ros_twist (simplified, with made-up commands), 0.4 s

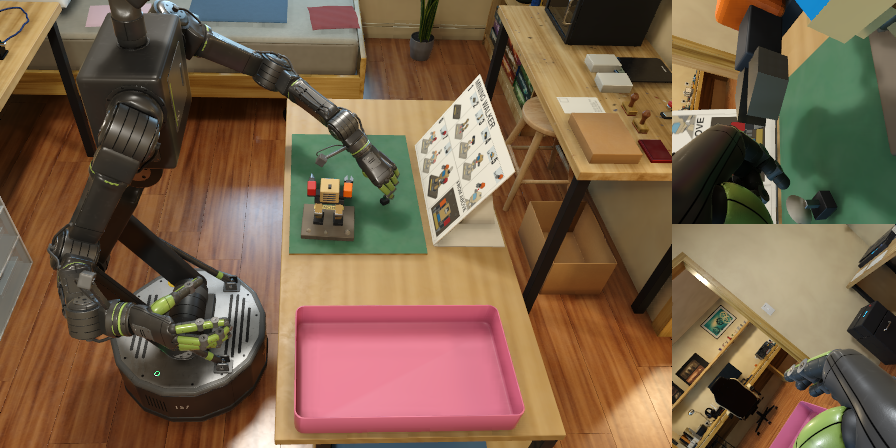R 219 -539 1097, 87 49 4, 49 -87 10, 96, tips 15 -12 123, 21 106 124, 4 106 125, -13 107 122, -28 104 102. L 611 18 857, 43 21 -88, -49 87 -3, 20, tips 15 -22 124, 15 -71 125, 7 -44 74, -10 -40 66, -21 -39 59. Base. Camera 383 -1183 1963, 6 69 -72, 100 -4 4

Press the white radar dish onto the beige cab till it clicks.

right_twist: {linear: {x: 0.000, y: 0.000, z: 0.000}, angular: {x: 0.00, y: 0.00, z: 0.00}}
right_gripper: {position: 0.096}
right_thumb: {thumb_x: 0.000, thumb_y: 0.000, thumb_z: 0.000}
right_index: {index_x: 0.000, index_y: 0.000, index_z: 0.000}
right_middle: {middle_x: 0.000, middle_y: 0.000, middle_z: 0.000}
right_ring: {ring_x: 0.000, ring_y: 0.000, ring_z: 0.000}
right_little: {little_x: 0.000, little_y: 0.000, little_z: 0.000}
left_twist: {linear: {x: -0.001, y: -0.001, z: -0.064}, angular: {x: 0.00, y: 0.00, z: 0.00}}
left_gripper: {position: 0.009}
left_thumb: {thumb_x: 0.002, thumb_y: -0.023, thumb_z: -0.005}
left_index: {index_x: 0.003, index_y: 0.022, index_z: -0.005}
left_middle: {middle_x: 0.000, middle_y: 0.000, middle_z: -0.003}
left_ring: {ring_x: 0.000, ring_y: 0.000, ring_z: -0.003}
left_little: {little_x: 0.000, little_y: 0.000, little_z: 0.000}
cmd_vel: {linear: {x: 0.000, y: 0.000}, angular: {z: 0.000}}
